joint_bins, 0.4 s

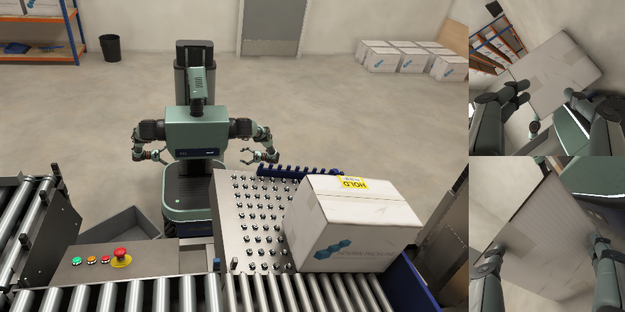R joints -56 14 31 95 -92 -73, -353 -155 192, -10 98 -14, 75 -2 -67, 126, tips 0 -75 145, 12 75 147, -12 74 146. L joints -54 31 35 -92 94 -60, -333 342 183, -43 -87 -23, 62 -10 -78, 52, tips 0 35 145, 12 -34 147, -12 -34 147. Torso joints 141. Camera 1452 -63 1613, -77 15 -62, 14 99 7

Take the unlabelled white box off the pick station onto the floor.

136 133 113 128 121 122 255 128 127 127 128 128 128 128 128 128 128 128 128 128 128 128 106 128 128 128 128 128 128 128 128 128 128
